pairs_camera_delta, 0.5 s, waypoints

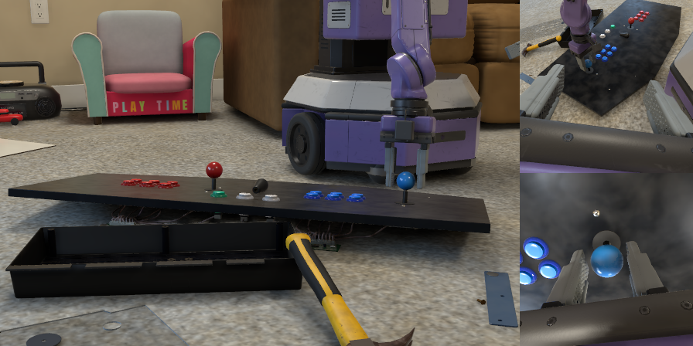R 275 15 1289, -3 100 8, 93 6 -37, 47. L 566 -274 1448, -88 39 -25, -22 12 97, 94. Camera 389, -1 -98 -22

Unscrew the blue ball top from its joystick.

R: position x=+1 y=+0 z=+0 rotation rx=-1.7 ry=+61.2 rz=+5.4 grip=-40 | L: position x=+0 y=+0 z=+0
